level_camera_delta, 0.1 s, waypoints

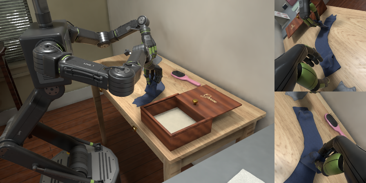R 37 570 1059, -6 100 -7, 62 9 78, 1, tips 17 42 122, 21 58 125, 4 58 124, -13 55 122, -28 57 110. L 28 534 1327, -1 100 0, -25 0 97, 45, tips 15 -17 124, 21 -77 125, 4 -77 125, -13 -77 122, -28 -79 109. Base. Camera 647, -3 51 86, 100 6 0

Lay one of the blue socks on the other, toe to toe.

R522504548501500499499t500510496i500492498m500498499r500499500l500499500 L500500500500500500501t499501500i500500500m500500500r500500500l500500500 B500500500
